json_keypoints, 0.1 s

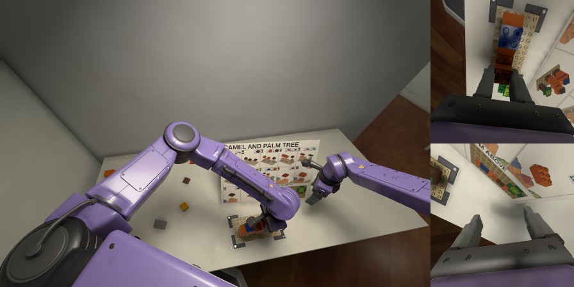R 539 -250 882, 0 0 -100, 97 -25 0, 80. L 357 -90 864, 0 0 -100, 86 51 0, 30. Base. Camera 122 28 1539, 61 23 -76, 35 -93 0
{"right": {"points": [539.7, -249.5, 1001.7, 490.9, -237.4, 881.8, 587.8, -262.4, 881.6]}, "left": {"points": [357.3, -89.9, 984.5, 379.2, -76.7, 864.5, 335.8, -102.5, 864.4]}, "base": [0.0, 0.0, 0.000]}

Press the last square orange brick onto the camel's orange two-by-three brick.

{"right": {"points": [540.3, -249.8, 1001.1, 491.4, -237.7, 881.2, 588.4, -262.7, 881.0]}, "left": {"points": [357.5, -89.8, 974.5, 366.1, -84.5, 854.5, 349.0, -94.8, 854.5]}}
